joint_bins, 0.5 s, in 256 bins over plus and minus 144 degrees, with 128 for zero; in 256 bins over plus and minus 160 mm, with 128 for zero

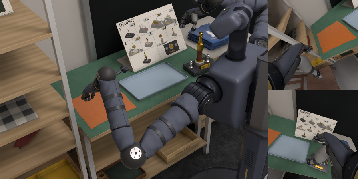R joints 123 68 -90 127 86 -81 87, 459 -218 1084, 12 35 -93, 95 -31 0, 73, tips 15 3 124, 23 91 125, 6 91 125, -10 40 66, -22 40 59. L joints 8 75 26 120 78 -93 19, 428 425 1000, 0 1 -100, -100 6 0, 96, tips 15 12 123, 21 -106 124, 4 -106 125, -13 -107 122, -28 -104 102. Torso joints 580. Base. Camera -546 1112 1918, 59 -55 -59, -71 -70 -6

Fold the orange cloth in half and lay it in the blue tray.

126 116 128 126 126 130 136 193 128 128 128 128 128 128 128 128 128 128 128 128 128 128 128 121 152 114 126 139 158 132 255 128 128 128 128 128 128 128 128 128 128 128 128 128 128 128 128 128 128 128
